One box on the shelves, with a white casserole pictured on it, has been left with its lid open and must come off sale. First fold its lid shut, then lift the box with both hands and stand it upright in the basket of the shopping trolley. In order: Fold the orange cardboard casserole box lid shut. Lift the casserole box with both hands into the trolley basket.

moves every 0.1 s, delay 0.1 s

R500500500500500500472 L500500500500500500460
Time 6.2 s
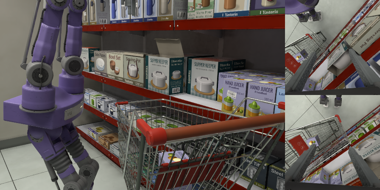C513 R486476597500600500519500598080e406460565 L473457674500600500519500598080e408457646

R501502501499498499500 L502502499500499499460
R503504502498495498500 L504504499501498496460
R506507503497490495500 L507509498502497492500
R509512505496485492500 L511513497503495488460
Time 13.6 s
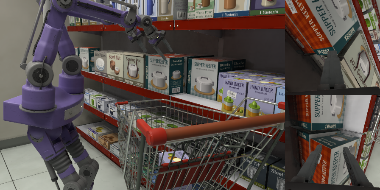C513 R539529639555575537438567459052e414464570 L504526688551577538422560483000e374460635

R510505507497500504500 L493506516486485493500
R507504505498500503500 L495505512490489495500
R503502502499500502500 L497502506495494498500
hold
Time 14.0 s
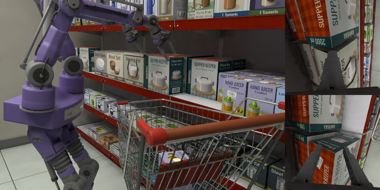C513 R542531641551579534434561456052e419466573 L501529694551579534434561456000e376460632

hold
hold
R502501502 L502503501
R504503503 L504506502
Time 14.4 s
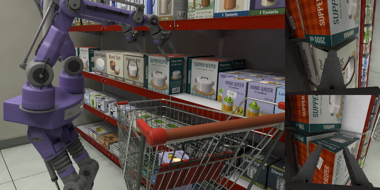C513 R543531642551579534434561456052e419467573 L501529694551579534434561456000e376460632

R507505504500500499500 L507510504
R509507505 L508513505501500499500
R511509507 L509514506
R513511509 L509514506
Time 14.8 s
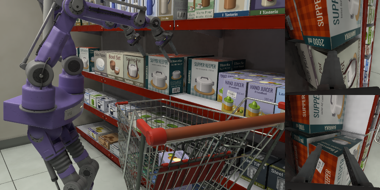C513 R546534644551579534435562456052e423469575 L505534696552578535435562457000e381459634

R516513511 L509514506
R517515512 L508513506
R517515512 L508512506
R516514511499500499500 L507511505500500501500
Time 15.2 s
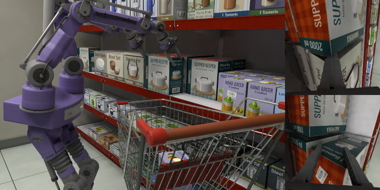C513 R554540649551579534434561456052e431475580 L509540699552578535435562457000e388457636

R514510508498500498500 L506510504502498502500
R510507505497500497500 L505508504503497502500
R506504502496500498500 L504505503503497502500
R504503501497500498500 L502504502502498502500
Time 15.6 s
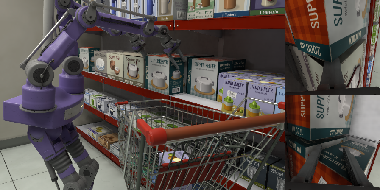C513 R558544651553578531436562454052e434479583 L511543701549579538434562457000e392457639

L502503501501499501500
hold
hold
hold
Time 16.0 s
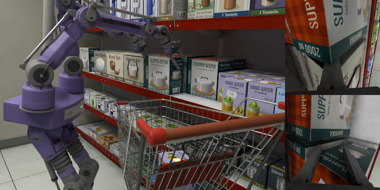C513 R559544652555578530437562453052e435480583 L511544701547579540434562456000e393457640

R499500501 L501500499
R497500503 L503500497
R496500504 L505500495
R494500506 L506500493
R493500508 L507500493
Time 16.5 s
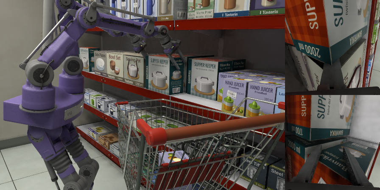C513 R559544652554578530437562453052e434479583 L512544701547579540434562457000e394457640

R492500509 L508500492
R491500510 L508500492
L508499492
R490497510 L507497492
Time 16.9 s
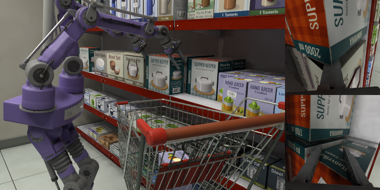C513 R559544651554578531437562453052e435479583 L512544700548579539434562457000e393457640

R489493510 L506494492
R486490508 L503491491
R481490506 L498491488
R480492505 L496492487
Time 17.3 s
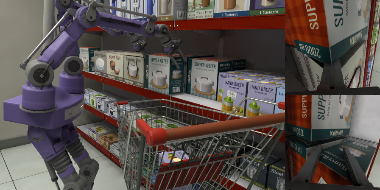C513 R557542650553579531436561453052e433477582 L511542699548579539434562457000e390457638

R481494505 L498494487
R485496507 L501497489
R488497510
hold
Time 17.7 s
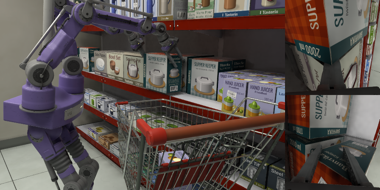C513 R554541648553579531436561453052e430475580 L508540697548578539435562457000e386457637

hold
R486498509 L503498491
R482497506498501498500 L499497488
R476496502 L492497484
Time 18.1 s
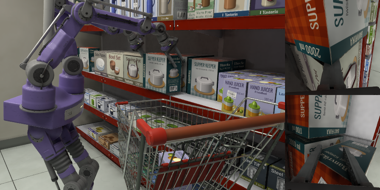C513 R553541647553579530436561453052e429474580 L506540696548578539434562457000e384458637

R470495498499501498500 L486496480
R464494493 L479495475
R459494489 L474495471501498502500
R458494485499502497500 L473495467500498503500
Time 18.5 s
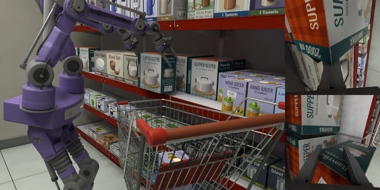C513 R542539640553579531436561453052e419467573 L495539689548579539434562457000e370462634

R460494481 L476495464500499504500
R469495476 L484497459500499505500
R479497472 L494498454499498505500
R491499467499502497500 L506499449499498505500
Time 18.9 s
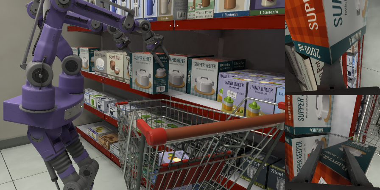C513 R532538625553579531436561453052e408461566 L485538674545581537432558455000e355468640

R500500462 L515500444499499505500
R506500459499502497500 L521500441498499506500
R509500458 L523500440498499506500
R510500458499502497500 L524500439499499506500
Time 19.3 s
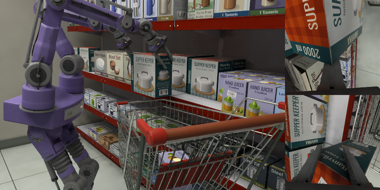C513 R537538604554578531437562454052e407460562 L490539652542584534429554454000e365463655

R509500457 L523500439499498506500
R509501457 L523500439498499505500
R509501458 L523500439498499505500
R510501459 L523502440498499506500
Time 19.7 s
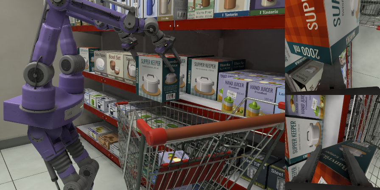C513 R544539584554578531437562454052e410461560 L496540632538587532427549452000e380459657

R509503461499501497500 L523504441498499506500
R507510468 L520510448499499505500
R504518476499501496500 L517518456499499505500
R500528487 L513529467499499505500
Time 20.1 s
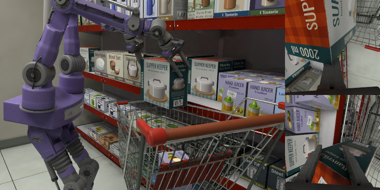C513 R550543565554578532437563454052e416464556 L502544612534589530425544451000e398456651

R497538496 L511538477499499504500
R495546504 L509545485499499504500
R493550509 L507550489
R492552510 L506552491500499504500
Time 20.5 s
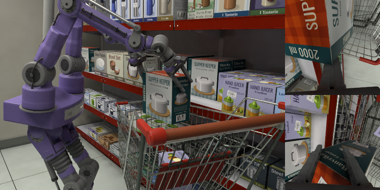C513 R552561559555577531437563455051e424469553 L503563607531591527424541450000e410457643

R492552510 L506552491
R492552510 L507551492
R492551511 L507551492500499503500
R492550511 L506550492
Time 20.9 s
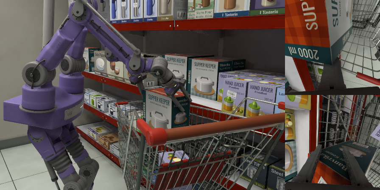C513 R552587559556577531437563455051e438479551 L503589607529592526423539449000e428464631

R492549511 L506549491
R492547510 L507547491
R492546510 L507546491
R492542510 L507543492
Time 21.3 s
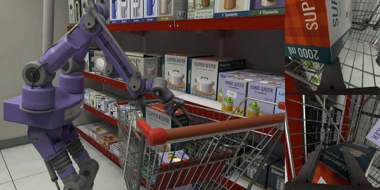C513 R552606559556577531437563455051e447488550 L503608607529592526423539449000e440472623

R492537511 L507538492
R492529511 L507530492
R492522511 L506522492
R492514510 L506514491
